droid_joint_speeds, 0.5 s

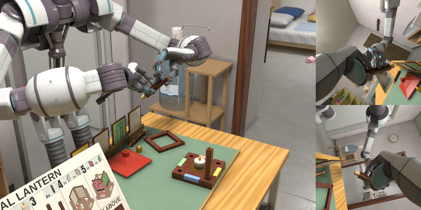R joints 62 52 -53 107 135 -62 -111, 573 -60 245, 28 72 -63, -70 61 38, 13, tips 21 40 153, 33 74 154, 9 74 154. L joints 56 40 -45 106 128 -49 -88, 614 -29 277, 27 -77 -58, 38 64 -67, 11, tips 22 -41 153, 34 -73 154, 9 -73 154. Torso joints 558. Base. Camera 1347 -1025 734, -55 72 -41, 80 60 -1

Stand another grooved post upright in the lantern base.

[0.00, 0.00, 0.00, 0.00, 0.00, 0.00, 0.00, 0.75, -0.001, -0.026, 0.003, 0.001, 0.022, 0.003, -0.001, 0.022, 0.003, 0.00, 0.00, 0.00, 0.00, 0.00, 0.00, 0.00, 1.00, 0.000, 0.000, 0.000, 0.000, 0.000, 0.000, 0.000, 0.000, 0.000, 0.000, 0.000, 0.000, 0.000]
